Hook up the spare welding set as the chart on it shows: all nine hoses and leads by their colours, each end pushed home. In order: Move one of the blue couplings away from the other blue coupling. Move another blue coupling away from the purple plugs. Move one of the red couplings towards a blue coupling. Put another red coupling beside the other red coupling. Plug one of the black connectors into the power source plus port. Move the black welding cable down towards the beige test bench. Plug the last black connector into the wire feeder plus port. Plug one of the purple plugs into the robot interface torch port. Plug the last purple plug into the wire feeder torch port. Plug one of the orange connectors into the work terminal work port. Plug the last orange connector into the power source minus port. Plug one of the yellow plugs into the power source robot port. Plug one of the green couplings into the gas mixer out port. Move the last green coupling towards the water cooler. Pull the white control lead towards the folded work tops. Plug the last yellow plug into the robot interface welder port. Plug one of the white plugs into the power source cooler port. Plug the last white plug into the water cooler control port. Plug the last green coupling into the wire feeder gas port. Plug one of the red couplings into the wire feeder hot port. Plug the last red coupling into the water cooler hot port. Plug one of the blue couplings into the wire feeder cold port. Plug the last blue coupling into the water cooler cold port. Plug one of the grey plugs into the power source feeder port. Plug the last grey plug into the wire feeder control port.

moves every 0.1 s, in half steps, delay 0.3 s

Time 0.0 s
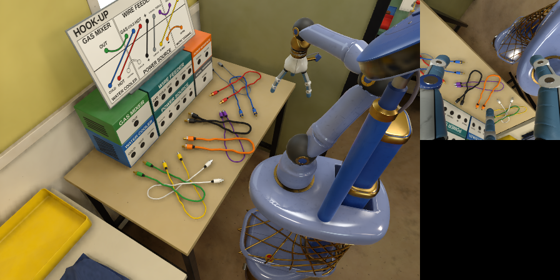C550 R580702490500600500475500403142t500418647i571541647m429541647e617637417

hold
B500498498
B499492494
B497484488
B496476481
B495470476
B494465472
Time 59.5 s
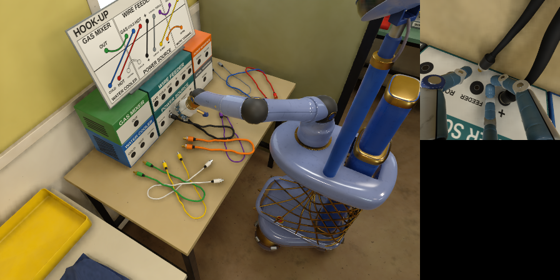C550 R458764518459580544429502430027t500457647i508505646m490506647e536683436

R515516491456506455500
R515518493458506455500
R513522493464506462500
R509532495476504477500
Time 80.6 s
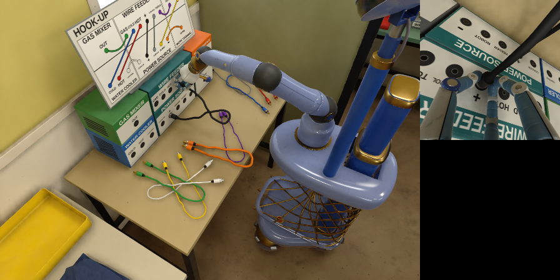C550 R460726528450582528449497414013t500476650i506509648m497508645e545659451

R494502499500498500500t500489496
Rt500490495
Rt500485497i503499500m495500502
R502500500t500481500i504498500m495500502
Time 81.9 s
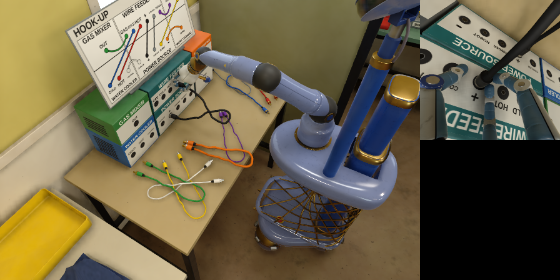C550 R459727527449582528449498414034t500449648i512505647m489506647e545659451

R545466469500502500500m499500501
R564468466500506500500t500502500i499500499m497500502
R578492480498522496500t500504500i502502501
R591522499499540494500t500505499i503502501
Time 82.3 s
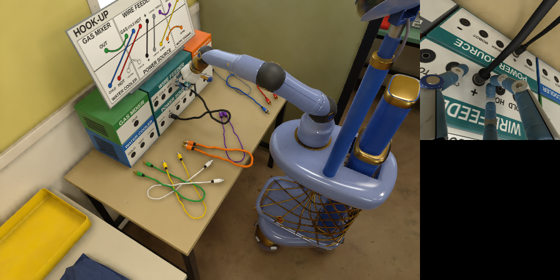C550 R462724525449581528449498414029t500450648i508504646m493506645e548657449

R589546515499550492500t500505499i503502501
R584556525497554492500i502501501
R581564529497554494500
R583568529497552494500
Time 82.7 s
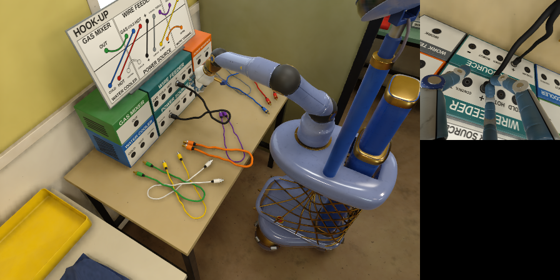C550 R481724522457582537432498426028t500454648i508505646m490506647e558652438

R581574529496540496500
R578580528498528496500
R574584526
R564584519500504498500
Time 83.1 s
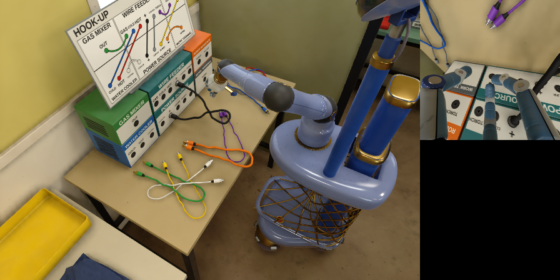C550 R500738528476585547410499457028t500456647i510506647m490506647e553662429

R537566496
R505546468
R485528454
R478514458
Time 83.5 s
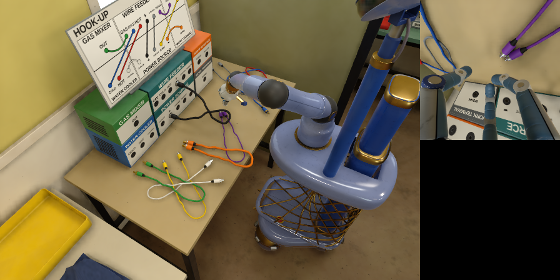C550 R513754532482585549406500465028t500456647i510506647m490506647e549663434

R485506474
hold
R500500500
hold
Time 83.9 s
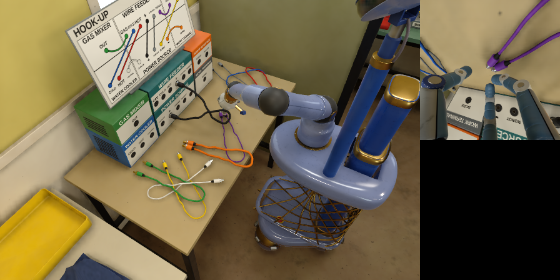C550 R511762524482585549406500465028t500456647i510506647m490506647e549666429

R500500500496500500500
R499508506481500494500
R499516510461500486500
R496522516448500481500
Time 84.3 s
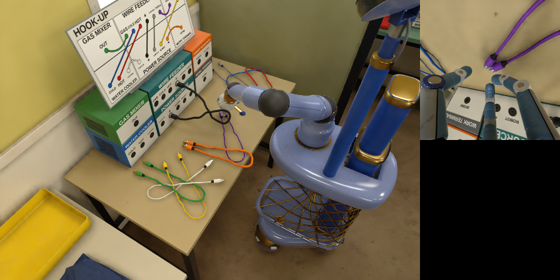C550 R511762523482586548406500465028t500456647i510506647m490506647e550667428

R500524516444500478500
R503528512457500486500
R503530506479500494500
R508520505492500497500
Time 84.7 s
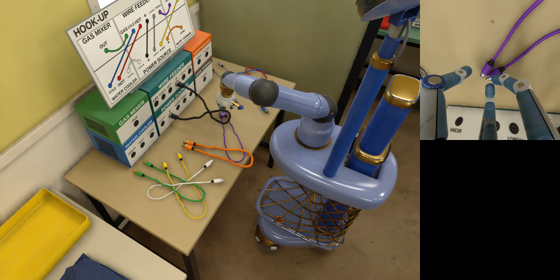C550 R511766525492597521406500465028t500456647i510506647m490506647e543667441

R515510508
R521506508m499501500
R521506508
R519504508500508502500
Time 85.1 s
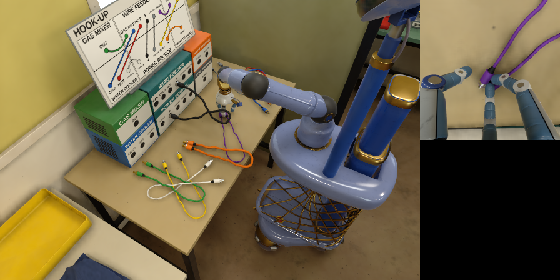C550 R512771526498600506406500465028t500456647i510506647m490505646e537670454

R519502506500516500500i501499500
R521502506500520500500i502498500
R519502508500522500500i503497500
R519500508500522500500
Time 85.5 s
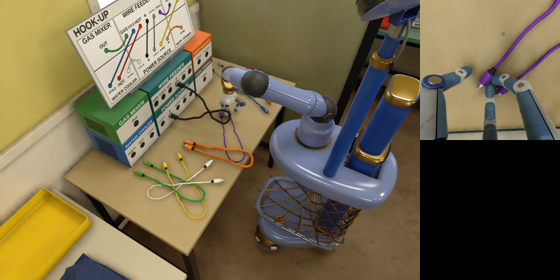C550 R517772528497600506405499469029t500456647i509507647m490506646e537669455

R519500506500520498500i503496500
R512500503500512498500
R504500502500504500500i501499501
Ri499502501
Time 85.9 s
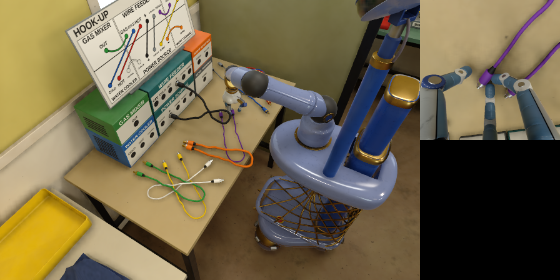C550 R521772529498600507401499485029t500456647i511505646m490506646e537670456

Ri498503500
hold
hold
R498474498504500500500
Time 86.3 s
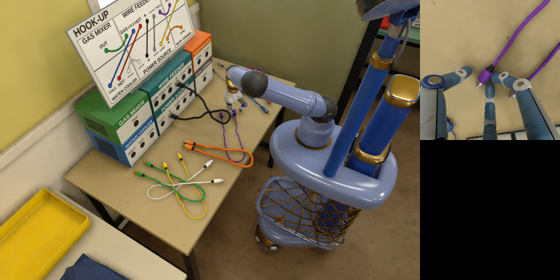C550 R522772530499600507401500489029t500456647i512505647m490506646e537670456

R496452498512500501500
R493456491534500504500
R489474487554500506500
R490482485558500506500
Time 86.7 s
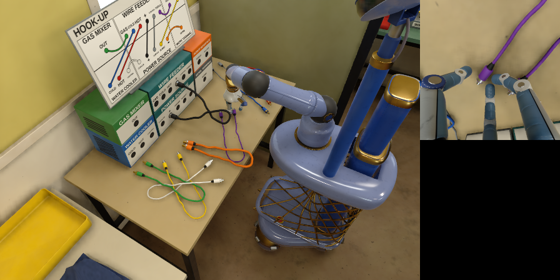C550 R522770530499600508401500489029t500456647i510506647m490506646e538669454

R491484489550500505500
R494490495530500503500
R496496498512500501500
hold
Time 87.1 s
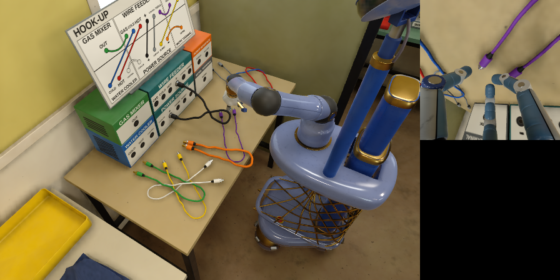C550 R520763528495592539401500488029t500456647i510506647m490506646e544670433

hold
R508528499500506498500
R516554498500512498500
R512560497500510500500
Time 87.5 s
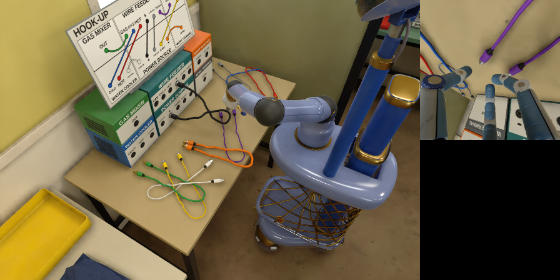C550 R519761528494586551401500488029t500456647i510506647m490506646e546674425

R508550499
R504528500500502500500
hold
Ri504501502
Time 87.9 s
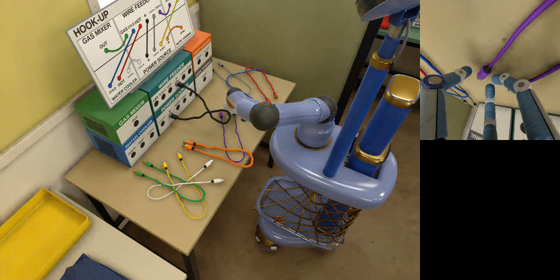C550 R521772527498586552400501495029t500456647i510506647m490506646e543680425

R500502500i507501504
Rt500511500i503499504m505497499
Rt500514503i501499502
Rt500517501i499498500
Rt500519499i499497499
Rt500521497
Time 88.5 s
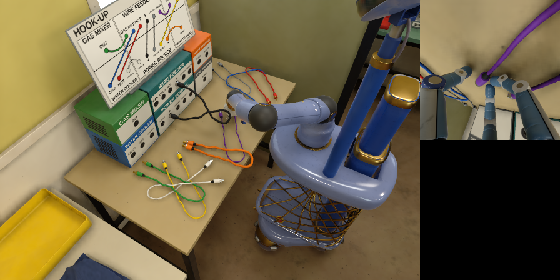C550 R522774527498586552400500495024t500458647i507505646m490506646e542681426

Rt500521496i498499499
Rt500521495i497497498
Rt500523492i496494496m504495497
Ri495489494m505491495
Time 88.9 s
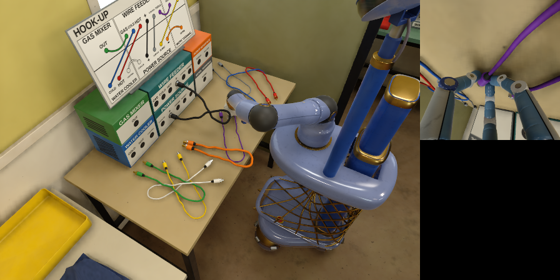C550 R522774527499586552400501495011t500475649i507505646m493505646e542681426

Rt500520492i494483492m507486493
Ri493479490m509482491
Ri491478489m509478490
Rt500520492i491478488m509478489
